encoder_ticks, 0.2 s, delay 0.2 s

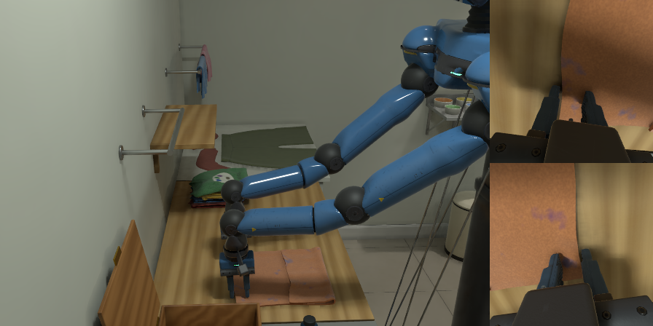R joints -12 45 38 1 -86 -78, 650 -92 20, -5 0 -100, 100 0 -5, 29. L joints -11 45 37 1 -86 -79, 650 99 19, -6 0 -100, -100 0 6, 33. Torso joints 686. Base. Camera 669 1278 901, -3 -92 -38, -100 4 -1
1912,2562,2477,2055,1074,1161,29,1920,2562,2474,2057,1073,1150,33,686,0,0,2048

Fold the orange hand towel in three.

1913,2597,2389,2056,1116,1160,25,1922,2590,2403,2059,1107,1146,23,686,0,0,2048
